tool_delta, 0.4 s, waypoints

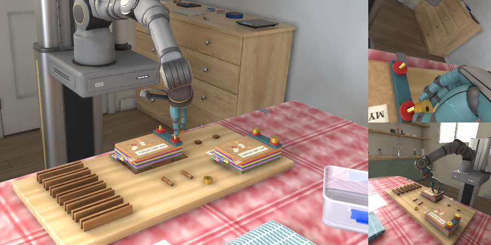R 6 498 1118, 0 100 1, 20 -1 98, 15, tips 13 26 105, 21 53 105, 5 54 105. Base. Camera 600, 2 39 92, 100 -4 0

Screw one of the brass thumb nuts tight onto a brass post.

R506500504501501500486t499512496i498496499m500493498 B500500500
